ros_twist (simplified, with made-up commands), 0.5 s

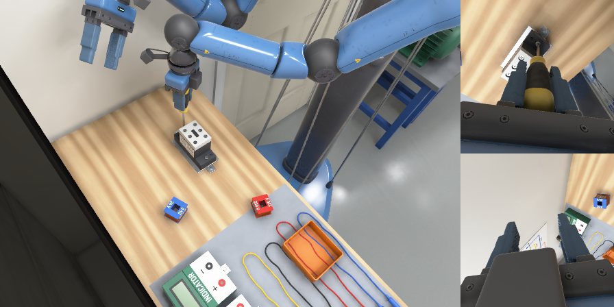R 609 -274 379, 66 35 -66, -70 -2 -71, 56. L 444 -210 183, 1 0 -100, -92 -39 -1, 30. Base. Camera 835 269 911, -43 -32 -85, -71 70 9

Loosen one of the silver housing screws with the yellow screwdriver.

right_twist: {linear: {x: 0.000, y: 0.000, z: 0.000}, angular: {x: 0.00, y: 0.00, z: 0.00}}
right_gripper: {position: 0.056}
left_twist: {linear: {x: 0.001, y: -0.001, z: 0.010}, angular: {x: 0.00, y: 0.00, z: -0.01}}
left_gripper: {position: 0.000}
cmd_vel: {linear: {x: 0.000, y: 0.000}, angular: {z: 0.000}}
